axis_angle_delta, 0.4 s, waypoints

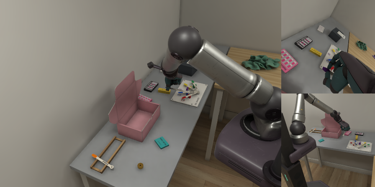R 565 -96 122, 6 5 -100, 37 -93 -2, 3, tips 17 34 106, 18 58 108, 7 45 63, -10 43 56, -22 42 51. Base. Camera -85 689 840, 60 -53 -59, -69 -72 -5

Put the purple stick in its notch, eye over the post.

position: 2.8 -14.8 -4.4; rotation: -0.23 -0.51 -0.83 2.9; gripper: 0.0; thumb: 0.1 0.5 -0.2; index: 0.1 -0.4 -0.2; middle: 0.0 0.0 0.0; ring: 0.0 0.0 0.0; little: 0.0 0.0 0.0
base: 0.0 0.0 0.0
